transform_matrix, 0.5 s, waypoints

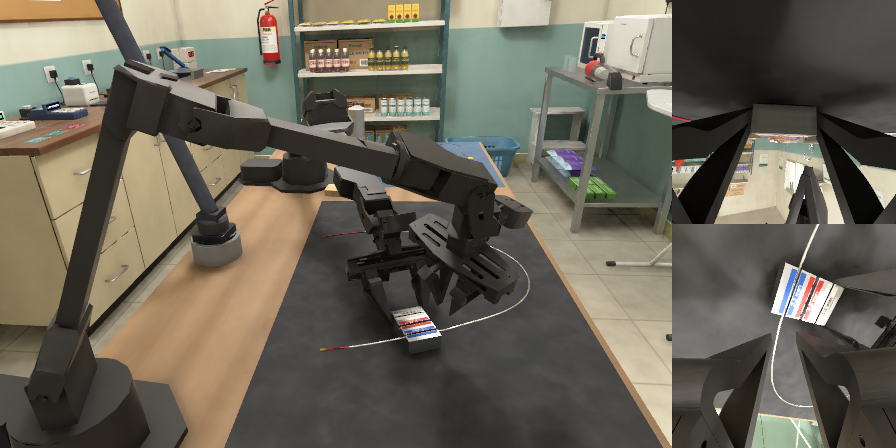R 464 -219 74, -7 26 -96, -73 65 23, 22. L 405 -177 15, 35 -69 -64, 90 44 2, 50. Camera 439 -779 450, -21 89 -42, 98 21 -4
right matrix: -0.683 -0.727 -0.074 0.464 -0.717 0.647 0.260 -0.219 -0.142 0.231 -0.963 0.074; gripper: 0.022
left matrix: -0.270 0.898 0.347 0.405 0.581 0.439 -0.685 -0.177 -0.768 0.016 -0.641 0.015; gripper: 0.050

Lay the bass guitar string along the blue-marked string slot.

right matrix: -0.681 -0.730 -0.065 0.466 -0.717 0.645 0.265 -0.233 -0.151 0.227 -0.962 0.088
left matrix: -0.274 0.895 0.351 0.409 0.580 0.445 -0.683 -0.175 -0.767 0.016 -0.641 0.016; gripper: 0.066
